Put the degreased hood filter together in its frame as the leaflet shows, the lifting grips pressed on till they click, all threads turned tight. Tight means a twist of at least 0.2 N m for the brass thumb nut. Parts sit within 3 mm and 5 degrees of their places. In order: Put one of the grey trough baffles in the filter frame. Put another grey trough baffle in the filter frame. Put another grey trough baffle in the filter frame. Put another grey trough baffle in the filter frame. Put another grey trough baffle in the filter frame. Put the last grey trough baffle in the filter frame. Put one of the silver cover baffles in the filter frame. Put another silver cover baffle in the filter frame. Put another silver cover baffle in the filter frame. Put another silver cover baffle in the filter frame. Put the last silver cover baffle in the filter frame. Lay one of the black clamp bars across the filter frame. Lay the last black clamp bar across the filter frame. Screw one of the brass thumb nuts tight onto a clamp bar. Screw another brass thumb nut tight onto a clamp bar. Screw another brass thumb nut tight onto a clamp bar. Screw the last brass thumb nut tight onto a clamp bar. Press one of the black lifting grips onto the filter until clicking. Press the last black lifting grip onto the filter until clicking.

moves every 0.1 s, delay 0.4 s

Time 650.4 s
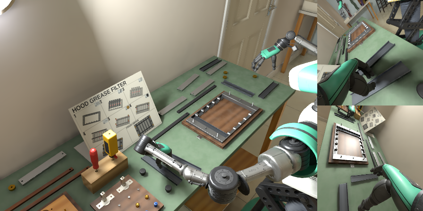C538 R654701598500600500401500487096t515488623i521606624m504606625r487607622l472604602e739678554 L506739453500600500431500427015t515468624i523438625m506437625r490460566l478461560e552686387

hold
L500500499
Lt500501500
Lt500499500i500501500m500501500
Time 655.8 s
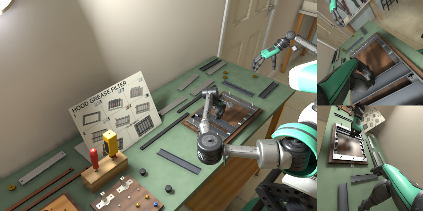C538 R654701598500600500401500487096t515488623i521606624m504606625r487607622l472604602e739678554 L579732527497600498432497427000t515460624i524447625m506447625r490458556l478459551e548688429

L501506499
L500505499
L500504500
L500503500
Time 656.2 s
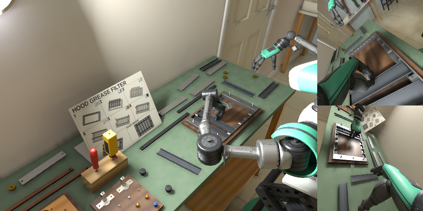C538 R654701598500600500401500487096t515488623i521606624m504606625r487607622l472604602e739678554 L579734527497600498432497427000t515460625i524447625m506447625r490457556l478458551e548689429

L501503500
L500499500
hold
L500500500
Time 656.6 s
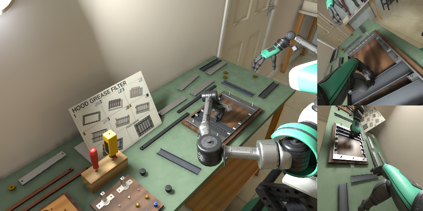C538 R654701598500600500401500487096t515488623i521606624m504606625r487607622l472604602e739678554 L579737527497600498432497427000t515460625i524447625m506447625r490457556l478458551e548690429

hold
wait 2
Lt501493498i499503499m500503499
Lt500498500i500501500m500501500
Lt500501500i500499500m500499500
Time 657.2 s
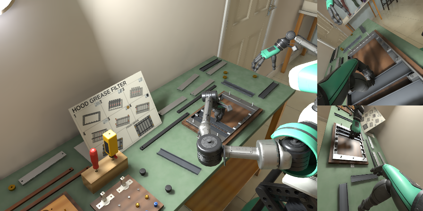C538 R654701598500600500401500487096t515488623i521606624m504606625r487607622l472604602e739678554 L579737527497600498432497427000t515460625i524447625m506447625r490457556l478458551e548690429

Lt500501500i500499500m500499500
Lt500502500i500498500m500498500
Lt500503500i500497500m500497500
Lt500505500i500496500m500496500
hold
Lt500504500
hold
Lt501502500
hold
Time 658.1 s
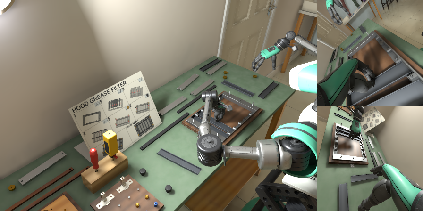C538 R654701598500600500401500487096t515488623i521606624m504606625r487607622l472604602e739678554 L579737527497600498432497427004t515463625i524444626m506444626r490457556l478458551e548690429

L500497500
L500491500
L498482497t500499500r500501502l500501501
L493471490t500498500r501503503l501502505
L483465480500499500500i499500500r500501505l501501503
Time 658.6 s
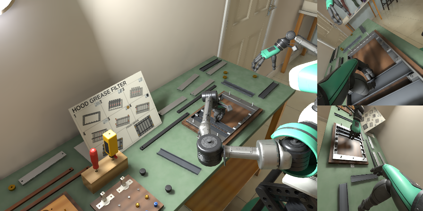C538 R654701598500600500401500487096t515488623i521606624m504606625r487607622l472604602e739678554 L579737527497600498432497427011t515467625i524442626m506441626r490457556l478458551e548690429

L471471466500497500500t499498500r500501503l501501505
L461481454500497499500r500500502l501501504e497492451
L455492447500497499500r500500502e500494445
L454497446500497499500r500500502l500500502e505497445
